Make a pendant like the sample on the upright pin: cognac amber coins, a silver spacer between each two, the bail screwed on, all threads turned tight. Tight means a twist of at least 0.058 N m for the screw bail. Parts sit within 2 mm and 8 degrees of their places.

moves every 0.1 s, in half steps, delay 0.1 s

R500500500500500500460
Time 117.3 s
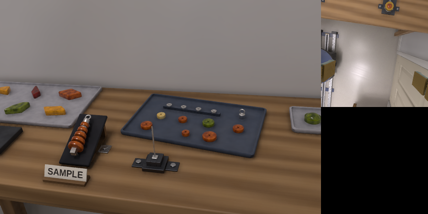C530 R561522292500600500597500476176e457383274

R497504508500500500460
R490510520500500500460
R482522541500500500460
R475534561500500500460
R468544578500500500460
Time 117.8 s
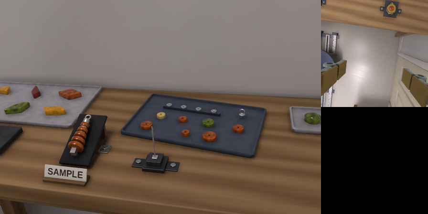C530 R558525297500600500597500476129e457383276

R462548589500500500460
R460548592500500500460
R460550592502500501460
R460550592503500500460
R460548592
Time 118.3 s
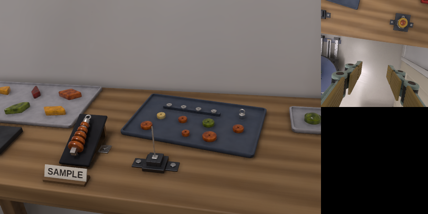C530 R548538320500600499597500476057e457385289

R460548592
R461550590
R460552592
R460548592
R460548592
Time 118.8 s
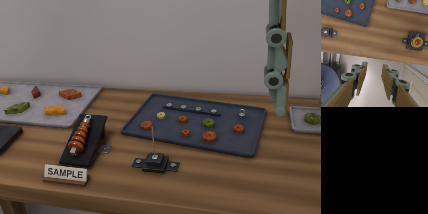C530 R538551344501600499597499476039e457389303

R461550590
R461550590
R460550592
R461550593
R461550590
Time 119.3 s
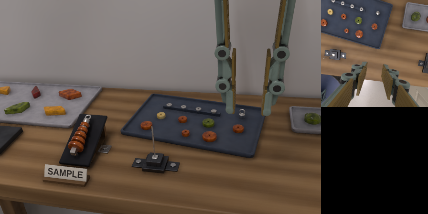C530 R527564368500600499597499476039e457396319

R463556587
R466562584
R470566572
R475566554
R486554532
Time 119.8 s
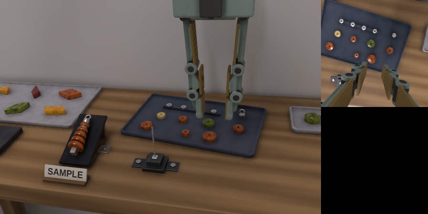C530 R518579389500600498597499476039e457407336

R495540514
R499522504
R500510500
hold
hold
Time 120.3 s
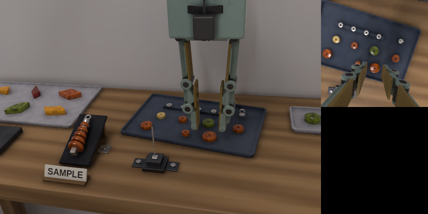C530 R517587392500600500597500476039e459412341

hold
R501508498
R501518496
R501526496
R500524497
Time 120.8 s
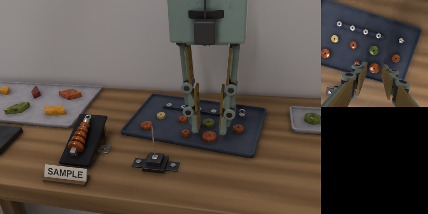C530 R517589391500600500597500476039e460413341

R500520497
R500516500
hold
hold
R500500500500500500485
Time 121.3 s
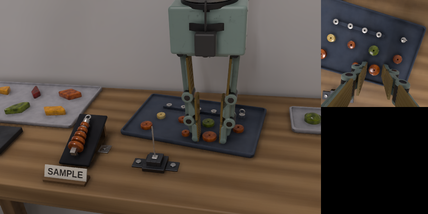C530 R517593391500600500597500476039e462416343

hold
hold
hold
hold
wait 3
R500486500
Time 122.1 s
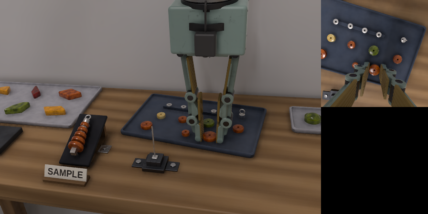C530 R517593391500600500597500476027e462416343

R497470498
R487448491
R473434483
R452428470
R434432459
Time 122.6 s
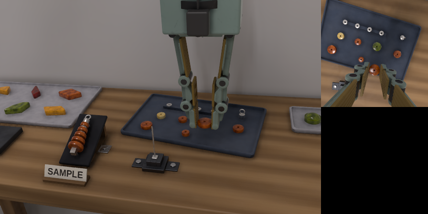C530 R514582388501600501597499476027e457409339

R426442453
R424448452
R429470455
R440494463
R459512475
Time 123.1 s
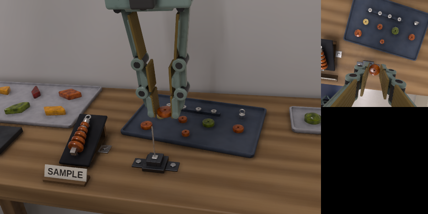C530 R495570377502600501597498476027e442391328

R478516486
R494512495
R498506499
hold
hold
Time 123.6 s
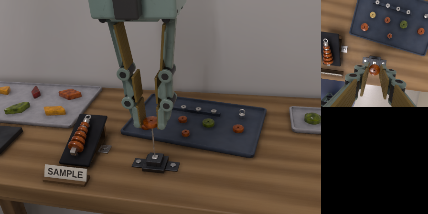C530 R491572374500600500597500476027e441391328

R500502500
R499504502
R499508502
R500510500
R500510500
hold
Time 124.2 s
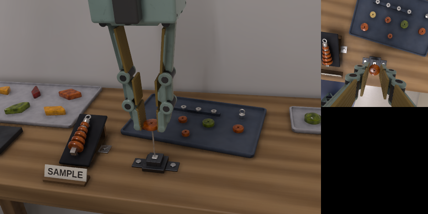C530 R491574374500600500597500476027e442391329

hold
hold
R500512500
R500528500
R500544500
R500550500
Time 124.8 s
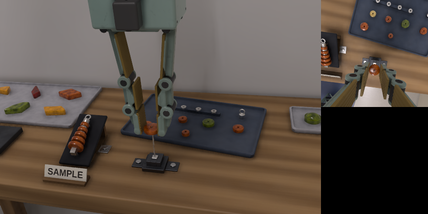C530 R491577374500600500597500476027e443393331

R500550500
R500544500
R500532500
R500518500
R500508500
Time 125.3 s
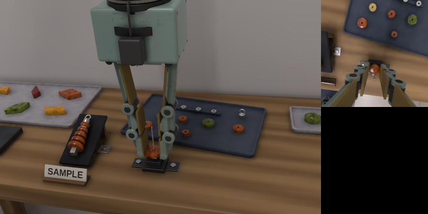C530 R491588374500600500597500476027e449400336

hold
hold
R500502500500500500510
R500502500500500500509
hold
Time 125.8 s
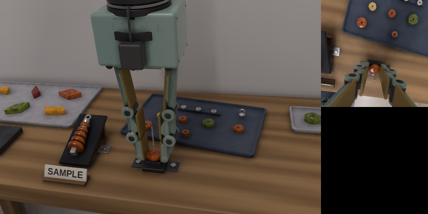C530 R491589374500600500597500476035e449401336

hold
R500496500
R502488501
R502480507
R509478532
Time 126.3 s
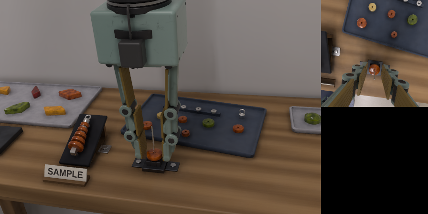C530 R491588374500600500597500476036e449400336

R516484559
R527490582
R533496591500500500484
R535498598
R533500596
